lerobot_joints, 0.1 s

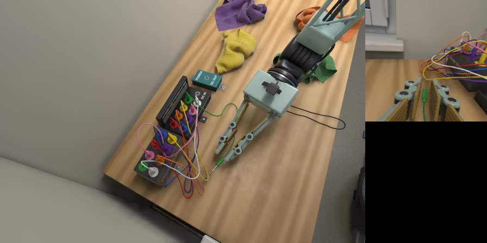R joints -4 65 101 104 62 15, 880 350 49, 26 88 -40, 96 -28 0, 20. Torso joints 183. Base. Camera 825 552 615, 34 -36 -87, -87 -47 -14
{"j1.pos": -3.9, "j2.pos": 64.6, "j3.pos": 101.2, "j4.pos": 103.7, "j5.pos": 62.2, "j6.pos": 15.2, "grip.pos": 11, "t1.pos": 182.8, "forward.pos": 0.0, "left.pos": 0.0, "turn_left.pos": 0.0}

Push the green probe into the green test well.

{"j1.pos": -4.1, "j2.pos": 64.6, "j3.pos": 100.9, "j4.pos": 103.5, "j5.pos": 61.8, "j6.pos": 15.3, "grip.pos": 11, "t1.pos": 182.8, "forward.pos": -0.1, "left.pos": 0.0, "turn_left.pos": 0.0}
